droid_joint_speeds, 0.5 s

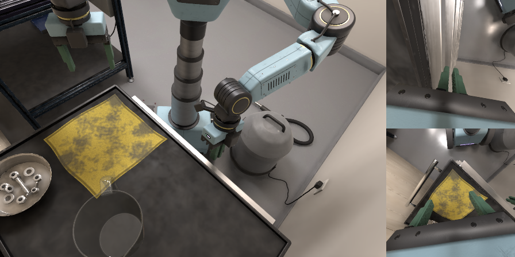R joints 85 61 -69 118 -86 103 -131, 390 -277 310, 6 3 -100, -14 99 2, 86. L joints 87 17 -105 80 -103 66 -77, 541 61 124, 24 -4 -97, -57 81 -17, 9. Torso joints 358. Camera 845 -71 735, -54 9 -84, 2 100 9

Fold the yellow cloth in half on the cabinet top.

[-0.36, 0.32, -0.03, 0.38, -0.32, -0.61, -0.61, 0.62, 0.22, -0.21, 0.05, 0.05, 0.07, 0.36, 0.31, 0.81, 0.001]
